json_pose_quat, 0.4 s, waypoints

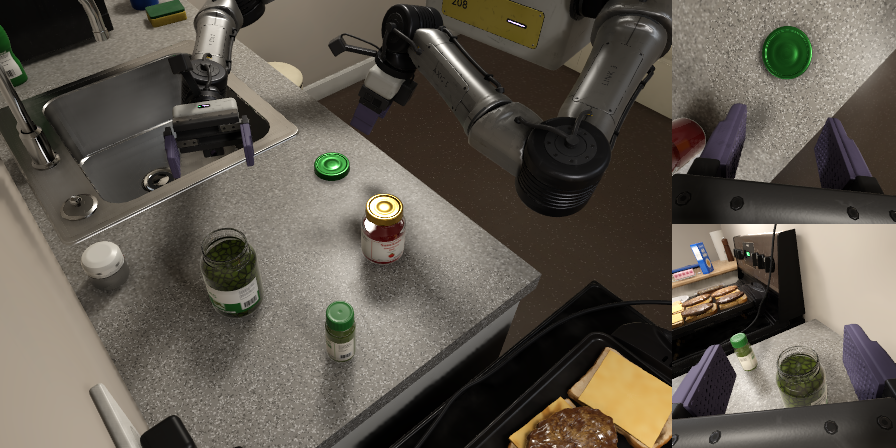R 678 -74 220, 56 83 0, 83 -56 0, 94. L 365 -47 132, 27 -25 -93, -93 -32 -18, 61. Base. Camera 985 486 740, -47 -48 -74, -69 72 -3
{"right": {"position": [0.678, -0.074, 0.220], "rotation": [0.332, -0.625, -0.333, -0.623], "gripper": 0.094}, "left": {"position": [0.365, -0.047, 0.132], "rotation": [0.022, 0.790, -0.584, 0.186], "gripper": 0.061}, "base": [0.000, 0.000, 0.000]}

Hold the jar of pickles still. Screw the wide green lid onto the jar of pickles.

{"right": {"position": [0.712, -0.031, 0.100]}, "left": {"position": [0.408, -0.103, 0.045], "rotation": [0.002, 0.817, -0.577, 0.015], "gripper": 0.092}}
